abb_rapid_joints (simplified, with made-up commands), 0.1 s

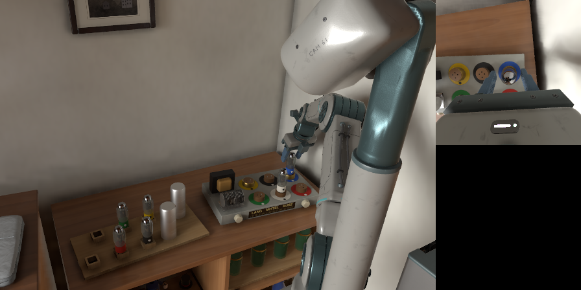R joints 44 60 14 62 -1 40 -32, 669 -410 127, 36 -4 -93, -11 -99 0, 54. Torso joints 495. Base. Camera -322 501 921, 74 -44 -50, -50 -87 3
MoveAbsJ [43.8,59.9,13.5,62.5,-1.0,40.2,-31.8], v10, fine, tool0;
g_MoveTo 53.8;
Set_torso [494.9];
Set_base [0.0,0.0,0.0];

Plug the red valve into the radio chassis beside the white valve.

MoveAbsJ [44.6,54.0,14.2,66.1,-0.6,42.6,-31.9], v300, fine, tool0;
Set_base [-0.1,0.0,0.0];
